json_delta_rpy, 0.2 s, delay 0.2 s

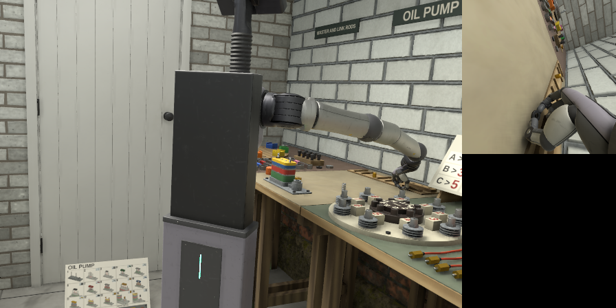R 573 -515 850, 22 -23 -95, 78 63 3, 7, tips 15 25 91, 15 51 91, 5 38 53, -8 35 48. Base. Camera -1117 -467 1203, 91 38 -16, 39 -92 6

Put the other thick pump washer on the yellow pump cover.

{"arm": {"position": {"x": 0.3, "y": -0.2, "z": 3.8}, "grip": 0.00}}
